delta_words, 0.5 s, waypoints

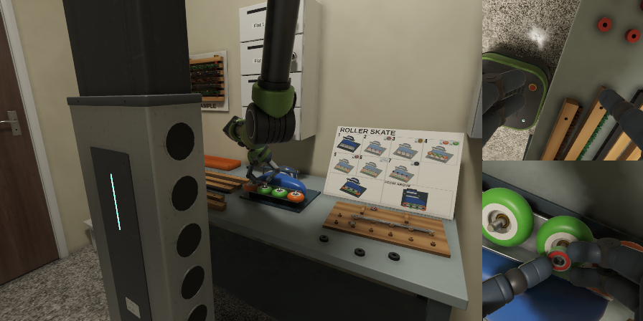R 79 348 947, 15 99 0, -98 15 15, 11, tips 0 -17 129, 12 12 130, -12 12 130. L -423 262 1061, 0 100 0, 36 0 93, 65, tips 0 42 146, 12 -40 147, -12 -41 146. Base. Camera 426, -1 26 97, 100 3 0

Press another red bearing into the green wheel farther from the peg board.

R right 8 up 20 near 1 tipleft 14 open 6t500498500i500505501m500505501 L right 1 tipaway 0 open 1t500500499i500500500m500500500 B500500500
